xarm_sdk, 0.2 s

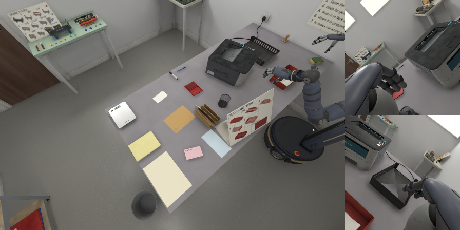R 469 -200 274, 24 14 -96, 96 14 26, 96, tips 15 -13 123, 21 105 125, 4 106 125, -13 106 122, -28 104 102. L 564 469 343, 30 -3 -95, -94 14 -30, 41, tips 15 -18 124, 21 -74 125, 4 -75 125, -13 -76 122, -28 -77 109. Base. Camera 476 1380 1084, 38 -30 -87, -67 -74 -4
right.set_servo_cartesian([469.4, -200.5, 274.0, 164.9, -5.7, 99.9])
right.set_gripper_position(850)
right.move_thumb(14.9, -12.5, 122.6)
right.move_index(21.0, 104.8, 124.5)
right.move_middle(3.6, 106.0, 125.3)
right.move_ring(-12.7, 106.4, 121.6)
right.move_little(-28.1, 104.3, 101.9)
left.set_servo_cartesian([563.6, 468.9, 343.1, -162.6, 0.6, -98.1])
left.set_gripper_position(363)
left.move_thumb(15.2, -18.5, 124.1)
left.move_index(20.8, -74.1, 125.3)
left.move_middle(3.9, -74.8, 125.0)
left.move_ring(-12.7, -75.7, 121.5)
left.move_little(-27.9, -77.3, 109.0)
base.move(0.0, 0.0, 0.0)

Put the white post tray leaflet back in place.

right.set_servo_cartesian([469.4, -200.5, 274.2, 164.9, -5.6, 99.9])
right.move_thumb(14.9, -12.6, 122.5)
right.move_index(21.0, 105.7, 124.5)
right.move_middle(3.6, 105.5, 125.0)
right.move_ring(-12.7, 106.6, 121.6)
right.move_little(-28.0, 103.8, 102.1)
left.set_servo_cartesian([552.1, 526.2, 334.1, -166.6, 0.3, -99.4])
left.set_gripper_position(356)
left.move_thumb(15.2, -18.9, 124.1)
left.move_index(20.8, -75.0, 125.2)
left.move_middle(4.0, -74.2, 124.6)
left.move_ring(-12.7, -76.0, 121.5)
left.move_little(-27.8, -77.8, 109.0)
